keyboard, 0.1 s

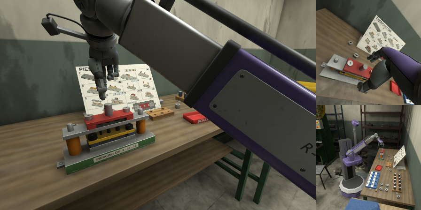R -161 99 414, 1 100 0, -35 0 94, 77, tips 15 2 122, 23 94 122, 6 94 123, -9 31 79, -18 32 71. Base. Camera 323, 0 33 95, 100 0 0

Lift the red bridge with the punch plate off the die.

> w10 q3
